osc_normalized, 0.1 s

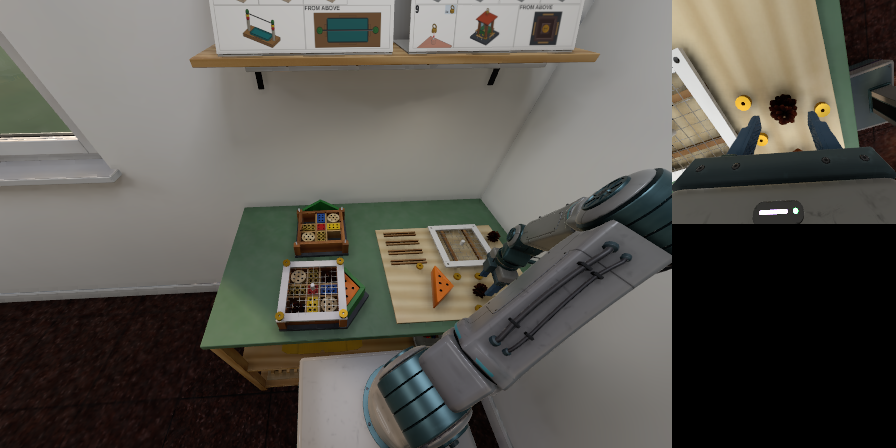R 366 -385 78, 0 0 -100, -96 27 0, 62. Base. Camera 4 144 772, 69 -5 -72, -7 -100 0

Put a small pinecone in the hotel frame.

[-0.002, -0.002, -0.038, 0.000, 0.000, 0.000, -0.12, 0.000, 0.000, 0.000]
